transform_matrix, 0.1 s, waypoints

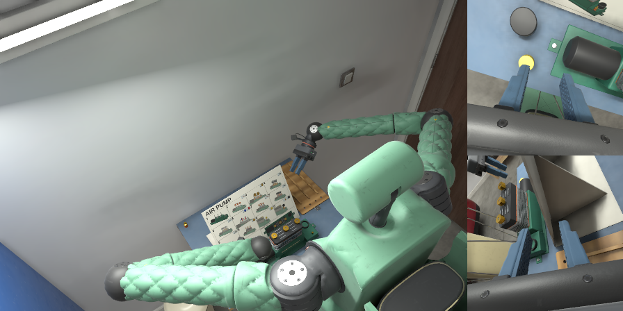R 635 -206 203, -30 81 -50, 87 2 -50, 35. L 404 187 117, 22 3 -98, 11 -99 -1, 39. Base. Camera -205 496 1636, 58 -28 -76, -53 -84 -10
right matrix: 0.394 0.868 -0.304 0.635 0.583 0.019 0.812 -0.206 0.710 -0.497 -0.499 0.203; gripper: 0.035
left matrix: 0.970 0.112 0.216 0.404 0.107 -0.994 0.035 0.187 0.218 -0.011 -0.976 0.117; gripper: 0.039
base: 0.000 0.000 0.000

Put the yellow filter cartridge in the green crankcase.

right matrix: 0.397 0.867 -0.301 0.635 0.583 0.015 0.812 -0.205 0.709 -0.498 -0.500 0.202
left matrix: 0.920 0.298 0.256 0.392 0.287 -0.955 0.079 0.212 0.268 0.001 -0.963 0.086
